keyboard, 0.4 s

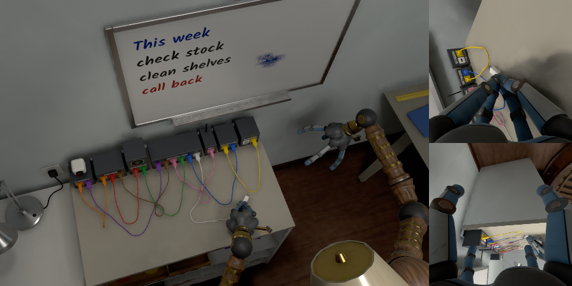R 532 1660 870, -50 86 -6, -52 -36 -77, 195, tips 0 -110 179, 109 0 179, 0 109 179, -109 0 179. L 195 1733 618, 10 61 78, 64 56 -52, 0, tips 0 7 181, 11 -1 184, 1 -12 184, -11 -2 181. Base. Camera 1755, 4 88 47, 100 -4 0

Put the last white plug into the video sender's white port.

L> a1 r4 z21 thumb 0 20 1 index 22 0 1 middle 1 -21 1 ring -20 0 2
